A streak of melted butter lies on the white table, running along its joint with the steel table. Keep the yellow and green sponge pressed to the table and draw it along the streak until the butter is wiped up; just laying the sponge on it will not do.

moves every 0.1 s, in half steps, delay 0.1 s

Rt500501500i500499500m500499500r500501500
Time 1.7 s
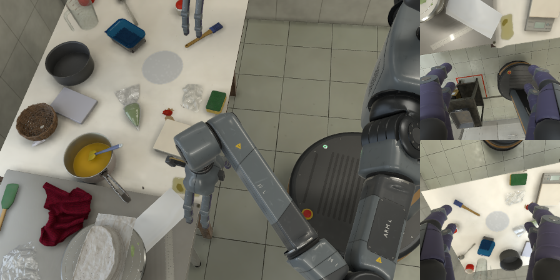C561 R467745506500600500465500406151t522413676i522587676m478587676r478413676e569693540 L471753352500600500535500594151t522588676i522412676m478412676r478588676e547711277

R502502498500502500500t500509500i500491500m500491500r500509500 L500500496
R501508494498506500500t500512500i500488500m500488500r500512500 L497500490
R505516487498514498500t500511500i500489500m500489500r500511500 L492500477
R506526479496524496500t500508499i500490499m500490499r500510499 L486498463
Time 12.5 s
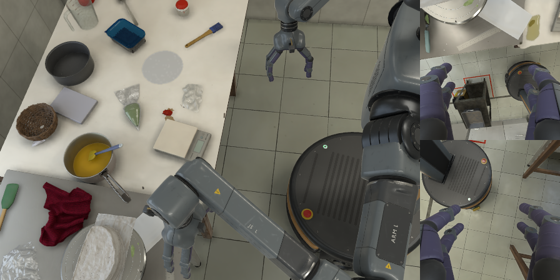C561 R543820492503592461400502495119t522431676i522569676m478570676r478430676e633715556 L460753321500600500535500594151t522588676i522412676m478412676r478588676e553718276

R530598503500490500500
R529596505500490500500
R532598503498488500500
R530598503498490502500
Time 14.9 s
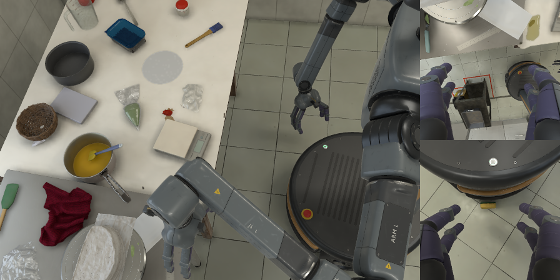C561 R574919495520589459410500457119t522431676i522569676m478570676r478430676e600760537 L460753321500600500535500594151t522588676i522412676m478412676r478588676e553718276

R500526500e498526504 L500526500e500530500
R500538500e500538502 L500538500e500540500
R500548500e500546496 L500548500e502544500
R500554500e499552492 L500554500e502546500
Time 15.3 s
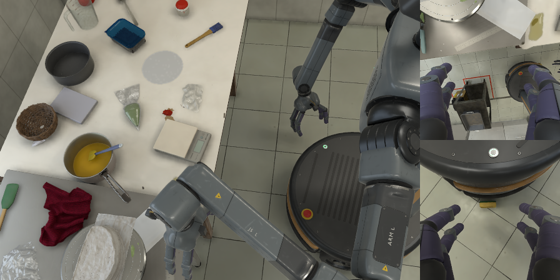C561 R574926495520589459410500457119t522431676i522569676m478570676r478430676e600765538 L460760321500600500535500594151t522588676i522412676m478412676r478588676e554724276

R500546500e500546496 L500546500e502544500
R500540500e500538500 L500540500e500540500
R500538500e500538502 L500538500e500538500
R500540500e500540500 L500540500e500542500
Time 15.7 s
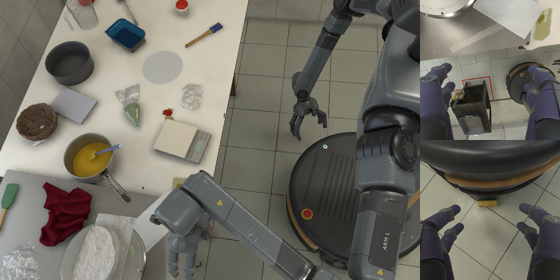C561 R574936494520589459410500457119t522431676i522569676m478570676r478430676e599776537 L460771321500600500535500594151t522588676i522412676m478412676r478588676e554733276

R500540502e500538502 L500538502e500540500
R500540500e500540502 L500540500e500540500
R500542500e502542502 L502542500e500544500
R500540500e502540502 L502538500e500544500
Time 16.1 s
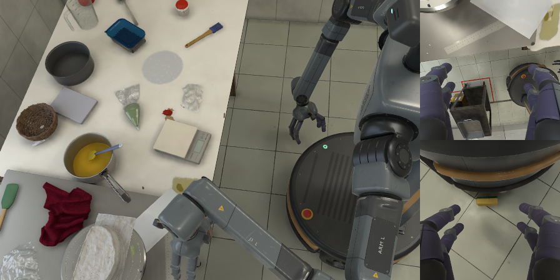C561 R574947495520589459410500457119t522431676i522569676m478570676r478430676e599787537 L460781321500600500535500594151t522588676i522412676m478412676r478588676e554745276

R500530500e503532508 L500530500e498540500
R500516500e501518508 L500518500e496526500
hold
hold
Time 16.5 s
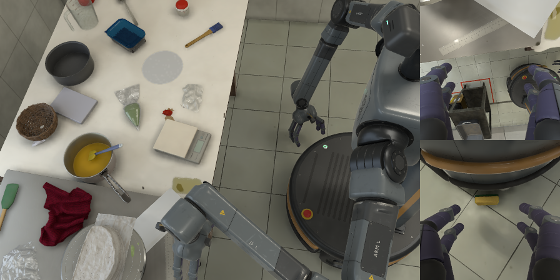C561 R574951494520589459410500457119t522431676i522569676m478570676r478430676e600792538 L460785321500600500535500594151t522588676i522412676m478412676r478588676e553751276

hold
hold
hold
R504510498t500508500i500493500m500494500r500506500
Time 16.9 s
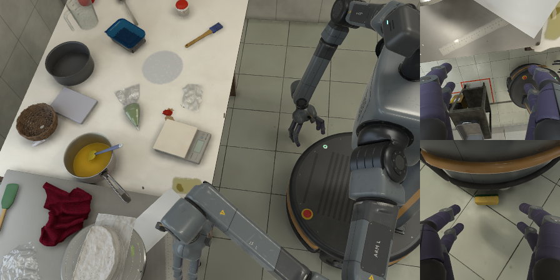C561 R574951495520589459410500457119t522431676i522569676m478570676r478430676e600792538 L460785321500600500535500594151t522588676i522412676m478412676r478588676e553751276

R507522493t500513500i500489500m500489500r500511500
R513540487i500489500m500489500r500511500
R518554482i500489500m500489500r500511500
R522560480502498502500t500503500i500489500m500489500r500511500
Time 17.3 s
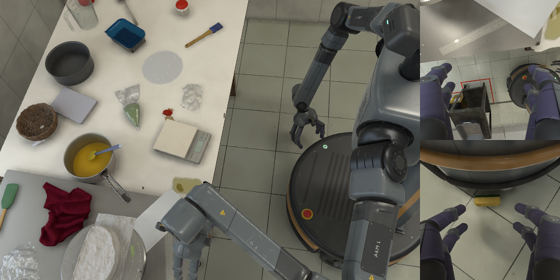C561 R577958492520589459410500457097t522443676i522559676m478559676r478441676e599796535 L460785321500600500535500594151t522588676i522412676m478412676r478588676e554751276

R518560480t500503500i500489500m500489500r500511500
R514556478t500506500i500489500m500488500r500511500
R512548481t500508500i500495500m500495500r500505500
R509536485t500509500i500495500m500495500r500505500
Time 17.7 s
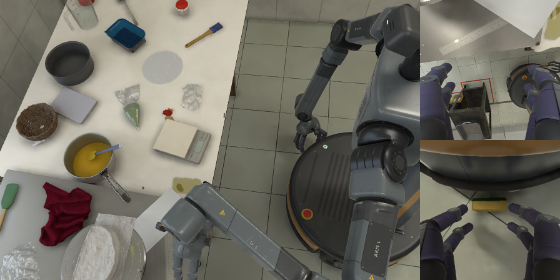C561 R581972487520589459410500456077t522449676i522545676m478545676r478454676e599809521 L460785321500600500535500594151t522588676i522412676m478412676r478588676e553751276

R505524489t500501499i500496499m500496499r500504499
R501512494t500505499i500487498m500488498r500512498
Rt500510499i500480497m500481497r500519497
Rt500514498i500479496m500480496r500520496
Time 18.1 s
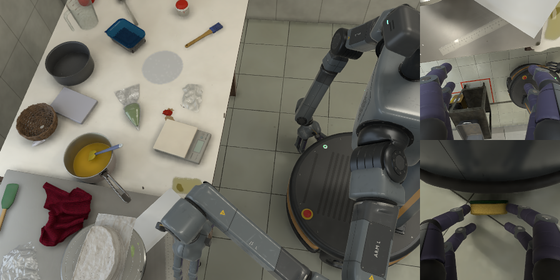C561 R581975486519589459410500456066t522454675i522539675m478538675r478462675e599812517 L460785321500600500535500594151t522588676i522412676m478412676r478588676e553751276

R502502500t500512499m500486498r500514498
Ri500490499m500494500r500506500
Ri500494500m500500501r500500501
Rt500503500i500496501m500502502r500498502
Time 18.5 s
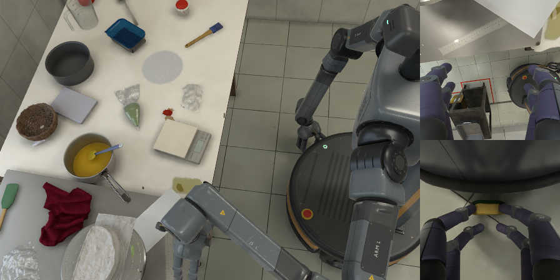C561 R581975486519589459410500456044t522464675i522527674m478522673r478478673e599812517 L460785321500600500535500594151t522588676i522412676m478412676r478588676e554751276

R500502500i500497501m500503502r500497502e492500497
R497502506502500500500t500502501i500498501m500503502r500497502
R493500515504500502500m500503501r500497501
R492500519506500503500t500502500
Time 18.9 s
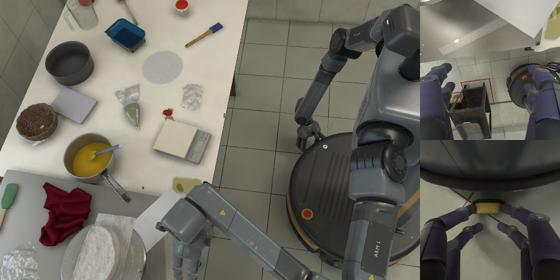C561 R581975487519590461410500456047t522463676i522529676m478525675r478474675e598811518 L460785321500600500535500594151t522588676i522412676m478412676r478588676e554751276

R490502521509500505500i500497500
R490504523513500505500
R490506525517500506500
R488508523519500510500r500499500
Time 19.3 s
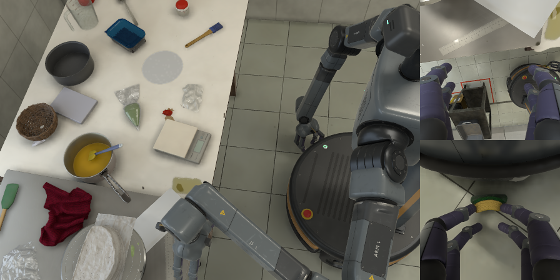C561 R578975492516593467410500456047t522463676i522530676m478527675r478473675e597810519 L460785321500600500535500594151t522588676i522412676m478412676r478588676e554751276

R488508525521500510500m500501500
R490508525521500510500t500501500i500497499e499494506
R490506521519500510500e521502506
R490506519517500510500e535508505
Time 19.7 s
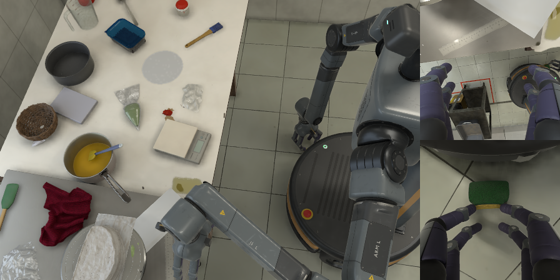C561 R576977499509598483410501456047t522463676i522529676m478527675r478472675e596807522 L460785321500600500535500594151t522588676i522412676m478412676r478588676e554751276

R484508524517500512500i500498500e546514499
R482508536519500512500t500502500i500506500m500507500r500493500e548516495
R479504548517500508500t500493500i500515500m500515500r500485500e530510497
R479500546511500507500i500514500e508504499
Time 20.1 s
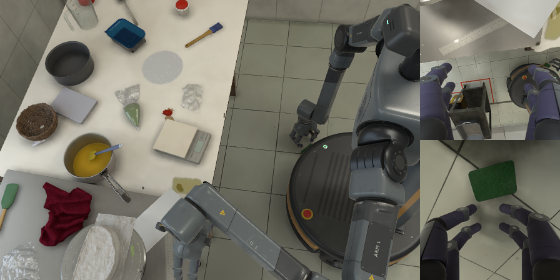C561 R571978506502600496410500456050t522464676i522533676m478534676r478466676e604810521 L460785321500600500535500594151t522588676i522412676m478412676r478588676e554751276

R487500527r500491500e502500500
R497500506502500502500e502502500
hold
R500500500
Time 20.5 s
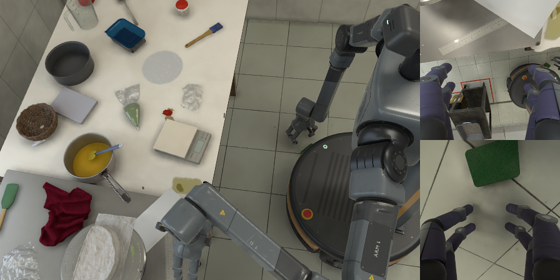C561 R570978510501600499410500456065t522457676i522542676m478542675r478458676e604810521 L460785321500600500535500594151t522588676i522412676m478412676r478588676e554751276

hold
R499498494500498500500t500492500i500509500m500509500r500491500
R499494486498496498500t500483500i500517500m500517500r500483500
R496492480496494496500t500483500i500518500m500518500r500482500
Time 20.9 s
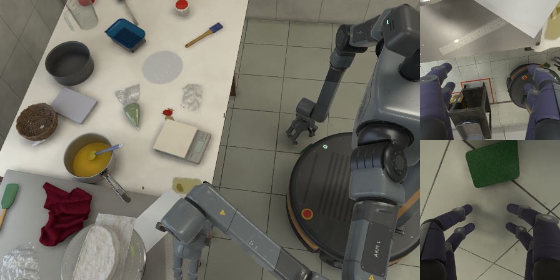C561 R570977508501600498411500455081t522449676i522550676m478550676r478450676e603809522 L460785321500600500535500594151t522588676i522412676m478412676r478588676e554751276

R495490474494490497500t500489500m500512500
R497490470494488497500
R497490470494490497500
R501492470493490495500
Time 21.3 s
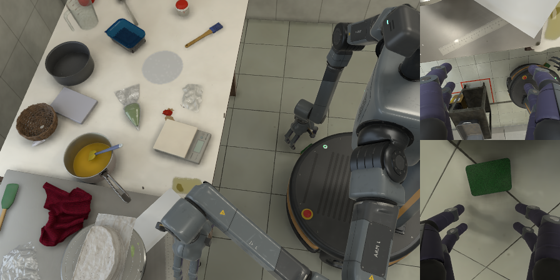C561 R569975503503600494414500449103t522439676i522561676m478561676r478439676e601808523 L460785321500600500535500594151t522588676i522412676m478412676r478588676e554751276

R505494469493488495500
R513500471493488495500
R517504474493490495500
R516510478494492497500e499508488
